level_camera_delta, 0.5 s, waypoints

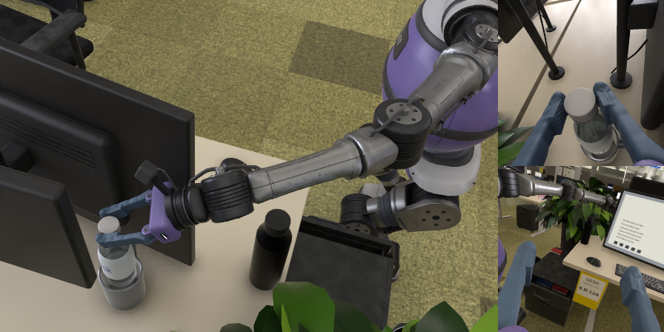R 201 621 1255, 0 7 -100, -100 4 0, 100. L -169 700 422, -90 44 -4, -4 0 100, 31. Camera 954, 7 78 63, 100 -8 0

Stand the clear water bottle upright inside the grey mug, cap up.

R500500500 L501553500500500500492
